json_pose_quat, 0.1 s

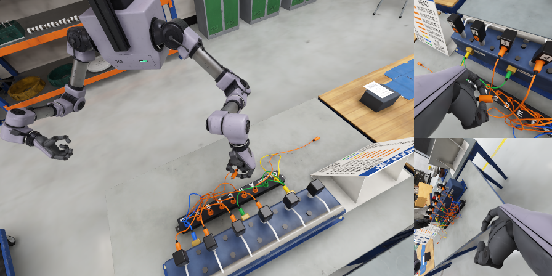R 455 -200 273, -48 86 -18, 67 23 -71, 12, tips 16 27 108, 23 65 109, 5 43 74, -11 40 66, -27 38 59. L 482 494 205, 23 -50 -83, 1 -85 52, 2, tips 13 -33 108, 22 -56 110, 5 -45 63, -12 -43 56, -28 -40 51. Base. Camera 823 543 893, -58 -21 -79, -17 98 -13
{"right": {"position": [0.455, -0.200, 0.273], "rotation": [0.637, -0.614, -0.459, -0.083], "gripper": 0.012, "thumb": [0.016, 0.027, 0.108], "index": [0.023, 0.065, 0.109], "middle": [0.005, 0.043, 0.074], "ring": [-0.011, 0.040, 0.066], "little": [-0.027, 0.038, 0.059]}, "left": {"position": [0.482, 0.494, 0.205], "rotation": [0.268, 0.957, 0.036, 0.108], "gripper": 0.002, "thumb": [0.013, -0.033, 0.108], "index": [0.022, -0.056, 0.110], "middle": [0.005, -0.045, 0.063], "ring": [-0.012, -0.043, 0.056], "little": [-0.028, -0.040, 0.051]}, "base": [0.000, 0.000, 0.000]}

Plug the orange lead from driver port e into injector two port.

{"right": {"rotation": [0.637, -0.613, -0.460, -0.082], "thumb": [0.015, 0.027, 0.108], "ring": [-0.011, 0.040, 0.067], "little": [-0.027, 0.038, 0.060]}, "left": {"position": [0.480, 0.545, 0.209], "rotation": [0.231, 0.938, 0.208, 0.154], "gripper": 0.000, "thumb": [0.016, -0.044, 0.103], "index": [0.021, -0.045, 0.103], "ring": [-0.012, -0.042, 0.056]}}
